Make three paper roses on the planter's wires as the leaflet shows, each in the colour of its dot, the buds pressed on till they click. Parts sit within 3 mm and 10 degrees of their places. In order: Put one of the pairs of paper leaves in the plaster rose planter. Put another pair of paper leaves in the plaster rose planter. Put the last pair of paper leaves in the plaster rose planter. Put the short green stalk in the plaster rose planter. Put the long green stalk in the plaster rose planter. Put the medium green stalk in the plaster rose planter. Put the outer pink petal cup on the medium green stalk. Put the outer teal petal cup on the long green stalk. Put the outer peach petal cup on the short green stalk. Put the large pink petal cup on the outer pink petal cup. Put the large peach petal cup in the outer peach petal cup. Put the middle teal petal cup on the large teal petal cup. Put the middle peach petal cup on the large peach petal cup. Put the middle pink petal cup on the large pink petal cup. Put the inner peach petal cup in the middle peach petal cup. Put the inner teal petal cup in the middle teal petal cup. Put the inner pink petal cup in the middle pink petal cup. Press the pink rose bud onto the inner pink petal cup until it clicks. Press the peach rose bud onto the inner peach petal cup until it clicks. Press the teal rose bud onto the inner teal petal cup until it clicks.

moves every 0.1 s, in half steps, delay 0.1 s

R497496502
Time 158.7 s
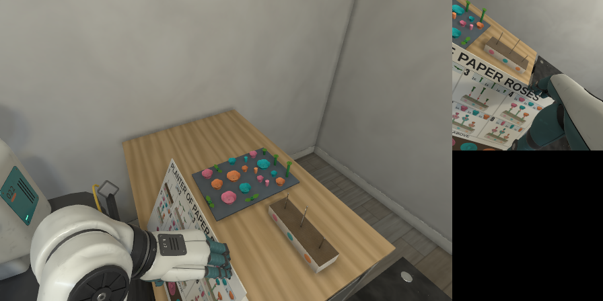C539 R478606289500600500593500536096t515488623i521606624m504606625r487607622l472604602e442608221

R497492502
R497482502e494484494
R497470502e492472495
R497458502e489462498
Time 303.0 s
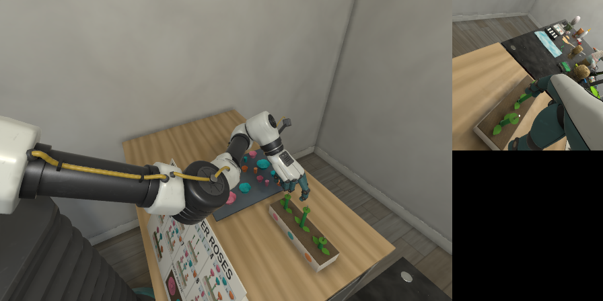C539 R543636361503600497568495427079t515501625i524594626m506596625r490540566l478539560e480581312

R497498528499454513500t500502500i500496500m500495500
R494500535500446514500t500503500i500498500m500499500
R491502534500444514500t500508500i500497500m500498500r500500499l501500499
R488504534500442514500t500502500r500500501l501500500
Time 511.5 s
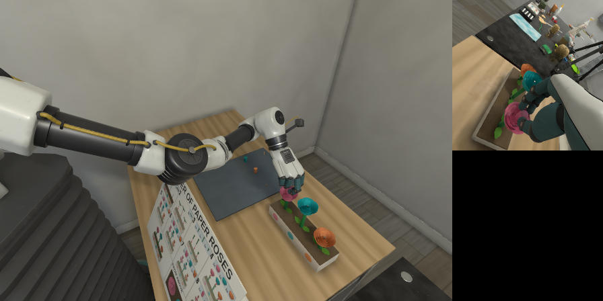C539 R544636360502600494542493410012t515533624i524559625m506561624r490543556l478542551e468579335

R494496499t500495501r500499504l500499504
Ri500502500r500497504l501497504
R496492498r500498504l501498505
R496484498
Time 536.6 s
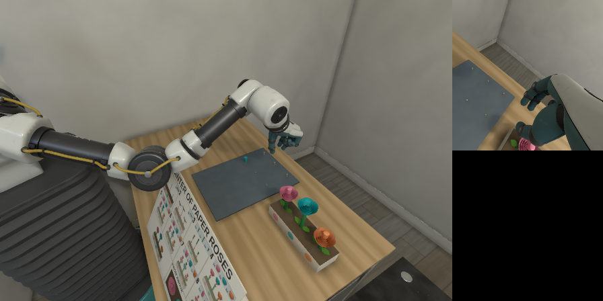C539 R535611382490599508580503560027t515526624i524568625m506567625r490540566l478539560e448590345

R486540598488506503500
R481546593487508501500
R475548591487508499500
R467554587489508498500
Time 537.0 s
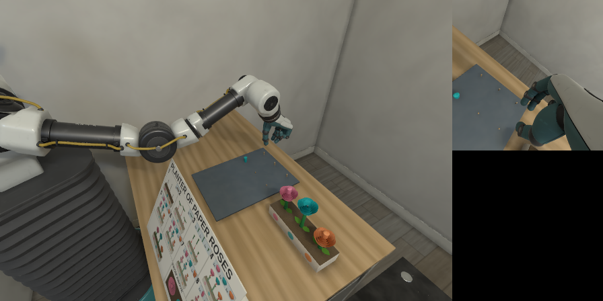C539 R533620403486599500582512556027t515526624i524568625m506567625r490540566l478539560e446587366

R464558585492508495500
R456562577494510494500
R452566570496510493500
R449572561499510491500
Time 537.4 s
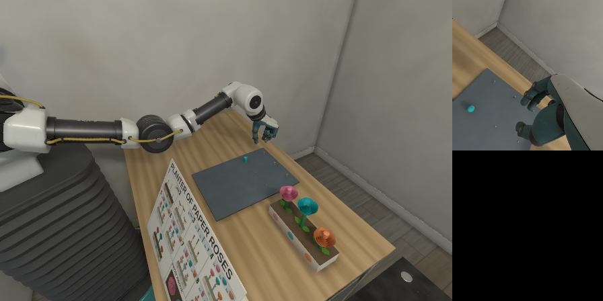C539 R528630418488599495585513551027t515526624i524568625m506567625r490540566l478539560e439591378

R449572551502508489500
R452572540507508489500
R460564527509506487500
R474550514508506490500
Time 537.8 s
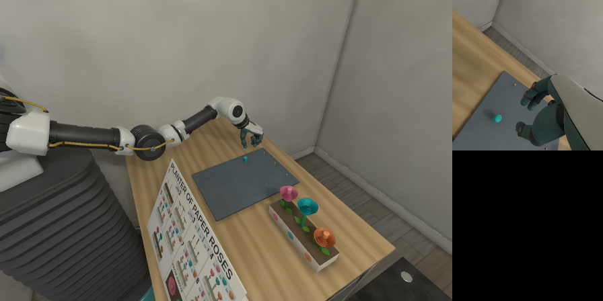C539 R517648432495600496589507545027t515526624i524568625m506567625r490540566l478539560e429603382

R484532505505504492500
R494518502
R496514500
hold
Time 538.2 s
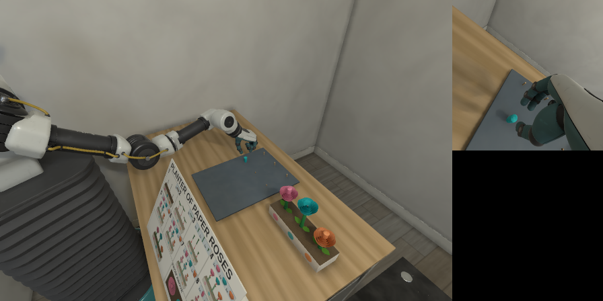C539 R514656434500600500591500542027t515526624i524568625m506567625r490540566l478539560e424610381

hold
hold
R496508498
R498520497
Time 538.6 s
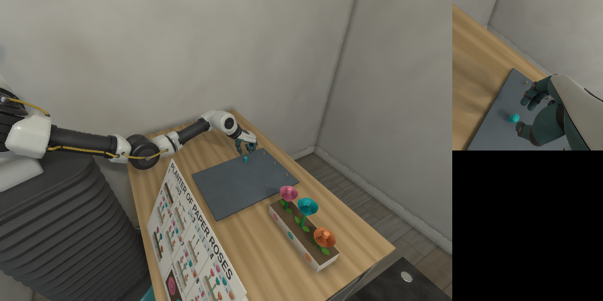C539 R514658434500600500591500542027t515526624i524568625m506567625r490540566l478539560e424610381

R498530497
R497530499
R497522499
R497514499
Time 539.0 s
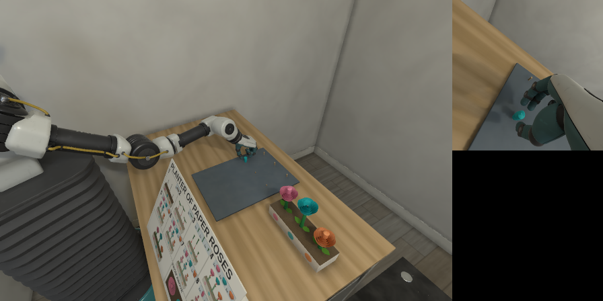C539 R514664433500600500591500542027t515526624i524568625m506567625r490540566l478539560e423610381

hold
hold
hold
Rt500504500i500497500m500496500
hold
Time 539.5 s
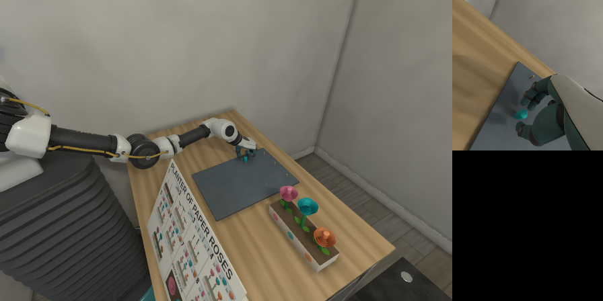C539 R514666433500600500591500542027t515526624i524568625m506567625r490540566l478539560e424609381

Rt500504500i500496500m500496500
Rt500504500i500496500m500496500
Rm500496500
Rt500503500i500496500m500496500
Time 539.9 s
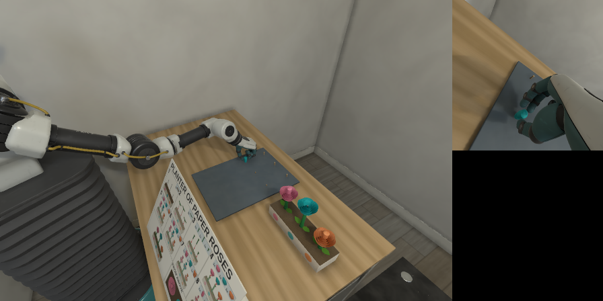C539 R514666433500600500591500542018t515530624i524564625m506563625r490540566l478539560e424609381

Rt500503500i500496500m500496500
Rt500503500i500496500m500496500
Rt500499500i500496500
Rt501508498i499497499m500497499l501500499
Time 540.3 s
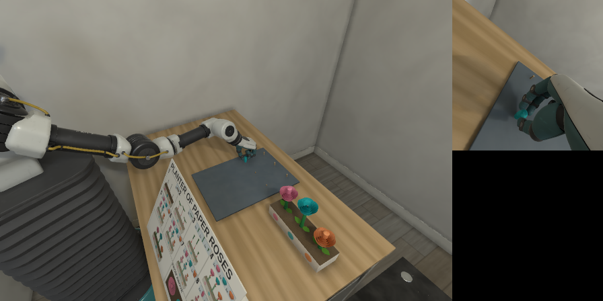C539 R514666433500600500591500542010t515533624i524559625m506557625r490540566l478539560e424609381

Rt502518494i498494498m499494497r500500497l501500497
Rt503524490i498491496m499491495
Rr500500497l501500497
Rt502521492i497487495m500490495r500500497l501500498
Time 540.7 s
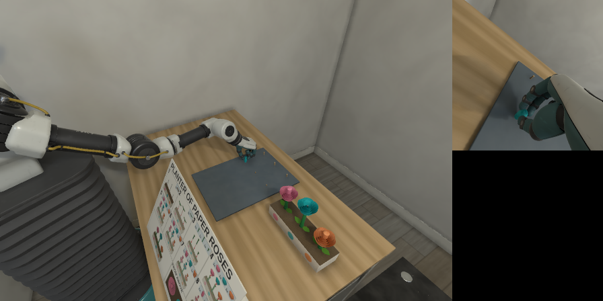C539 R514666433500600500591500542006t516537623i524559625m506556625r490540564l479540557e424609381

Rt501518493i497485494l500500498
Rr500500497l500500498
Rl500500498
R497490502r500501497l500501498
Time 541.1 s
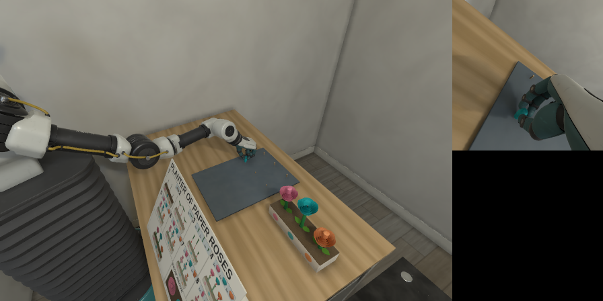C539 R514666433500600500591500542005t516538623i525560625m506555624r490539560l479540555e424609381

R497480502
R500462500
R502442496498500504500r500501499l500501498
R516428485494502506500
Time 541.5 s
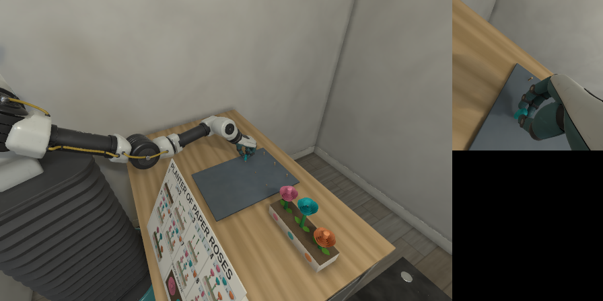C539 R514662434500600500591500542004t516538623i525559625m506555624r490540558l478541553e424610381

R537420472491504508500
R550420456491504508500t500519493r500501499
R556422446493504507500
R554428435494504506500
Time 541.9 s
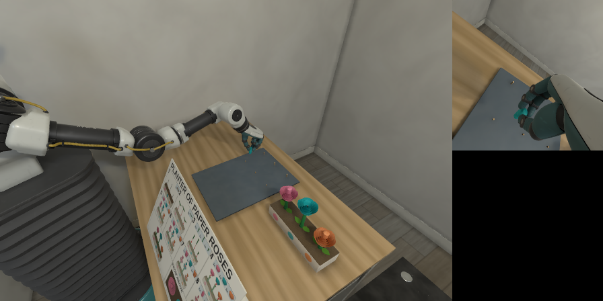C539 R521648428495600495591507540005t516538623i525559625m506555624r490541557l478541551e431601382

R551434427t500518493r499502499
R547442421499502503500
R545448415501502502500
R540452411502502499500t500517493i496486495m500492496
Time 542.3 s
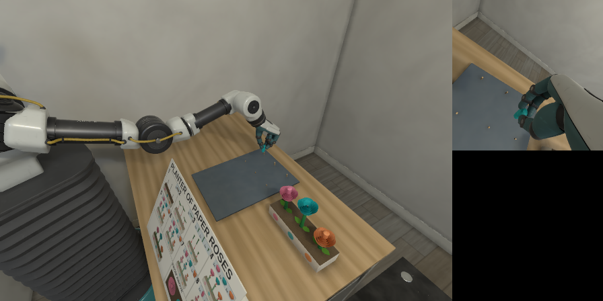C539 R532635413491599492592511538005t516538623i525559625m506555625r490543556l478542551e440590377

R537456408503502498500
R533460403505502497500
R532458401504502495500t500516494
R527460400502502496500m499493497
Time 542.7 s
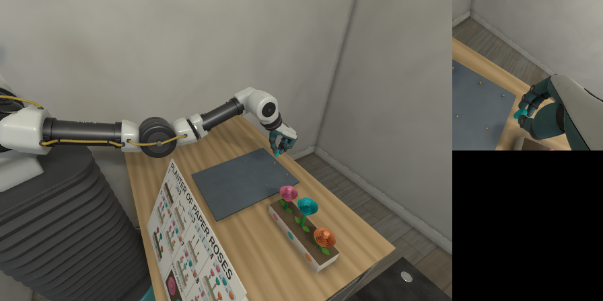C539 R541626394492600495592509537005t516537623i525559625m507555625r490543556l478542551e446586366

R525458404502502496500i497487495
R521460402502502496500
R518460401502502496500
R516462398502502496500t500515494
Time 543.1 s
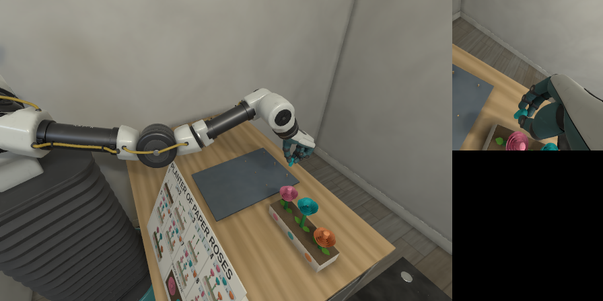C539 R548619374495600497593506536005t515537623i525559625m506555625r490543556l478542551e450584354

R513462397501502494500
R510468404501502494500t501515495
R506478416501502494500t501516494
R503492434502502496500
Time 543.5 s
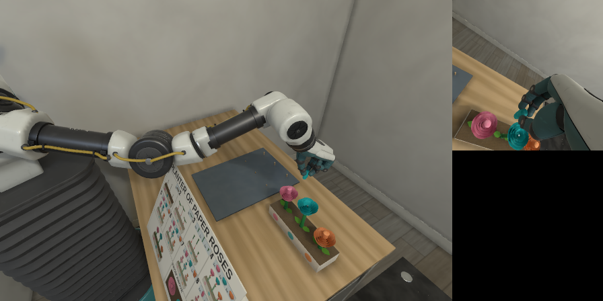C539 R552612352498600498594503535005t515537623i525559625m506555625r490543556l478542551e452580342

R498506456
R495514477502500499500
R496512493
R494506499
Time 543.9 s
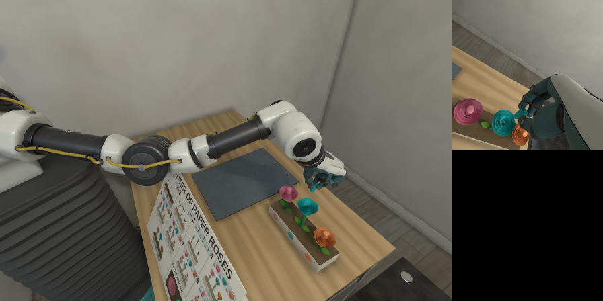C539 R553613342499600500594501534005t515537624i525559625m506555625r490543556l478542551e452579336

hold
hold
hold
hold
